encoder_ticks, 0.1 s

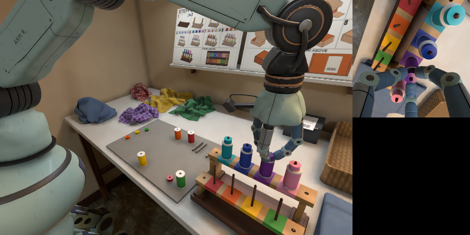R joints 58 46 64 8 65 -61, 333 -538 966, 1 -1 -100, 100 1 1, 15, tips 0 -15 146, 13 7 146, -14 8 146. Torso joints 274. Base. Camera -17 -615 1228, 62 64 -46, 69 -72 -8
2704,2576,2775,2135,2787,1354,15,0,-15,146,13,7,146,-14,8,146,274,0,0,2048

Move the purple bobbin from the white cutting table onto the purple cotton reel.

2704,2576,2774,2135,2787,1359,0,0,-12,144,8,4,144,-8,5,144,274,0,0,2048
